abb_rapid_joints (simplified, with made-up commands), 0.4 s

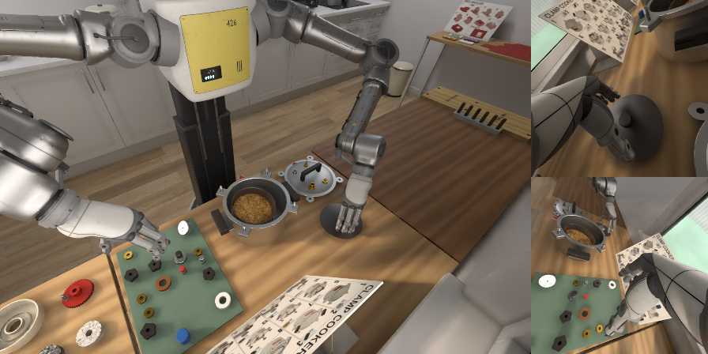R joints 26 105 -42 124 118 -35 -38, 470 -435 233, 0 0 -100, 58 82 0, 97, tips 9 -7 134, 24 110 136, 6 103 136, -12 101 133. L joints 60 52 -90 102 54 -27 21, 619 128 44, 0 0 -100, -53 85 0, 104, tips 9 10 133, 25 -112 135, 7 -113 135, -12 -113 131. Torso joints 801. Base. Camera 839 -387 703, -55 44 -71, 61 79 2
T_ROB_R: MoveAbsJ [26.0,105.3,-42.1,123.9,117.8,-35.4,-38.3], v10, fine, tool0;
T_ROB_R: g_MoveTo 97.5;
T_ROB_R: Set_thumb [9.1,-7.4,133.8];
T_ROB_R: Set_index [24.1,109.5,135.8];
T_ROB_R: Set_middle [5.7,103.1,136.2];
T_ROB_R: Set_ring [-11.6,100.8,133.3];
T_ROB_L: MoveAbsJ [59.8,52.0,-90.0,102.4,54.0,-26.9,20.9], v10, fine, tool0;
T_ROB_L: g_MoveTo 103.7;
T_ROB_L: Set_thumb [8.8,9.8,133.1];
T_ROB_L: Set_index [24.9,-112.2,134.9];
T_ROB_L: Set_middle [6.9,-112.9,135.3];
T_ROB_L: Set_ring [-11.6,-113.1,131.2];
Set_torso [801.3];
Set_base [0.0,0.0,0.0];

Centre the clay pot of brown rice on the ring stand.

T_ROB_R: MoveAbsJ [26.8,104.6,-41.6,124.1,117.6,-37.4,-38.2], v20, fine, tool0;
T_ROB_R: g_MoveTo 103.7;
T_ROB_R: Set_thumb [9.2,-10.6,133.0];
T_ROB_R: Set_index [24.6,112.3,134.7];
T_ROB_R: Set_middle [6.5,112.9,135.3];
T_ROB_R: Set_ring [-11.0,112.1,131.3];
T_ROB_L: MoveAbsJ [60.4,52.7,-89.8,104.1,54.2,-27.9,21.4], v30, fine, tool0;
T_ROB_L: Set_index [24.9,-112.2,135.1];
T_ROB_L: Set_middle [6.9,-113.1,135.3];
T_ROB_L: Set_ring [-11.4,-113.1,131.5];
